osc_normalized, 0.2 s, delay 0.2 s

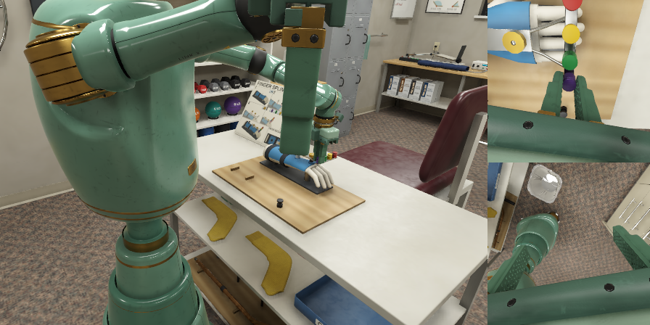R 395 -437 535, 1 0 -100, 0 -100 0, 110. L 474 362 148, 1 1 -100, 60 -80 0, 16. Base. Camera 397 -725 620, -15 89 -42, 98 18 3

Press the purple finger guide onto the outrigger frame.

[0.000, 0.000, 0.000, 0.000, 0.000, 0.000, -1.00, 0.000, -0.001, 0.036, 0.000, 0.000, 0.000, 0.85, 0.000, 0.000, 0.000]
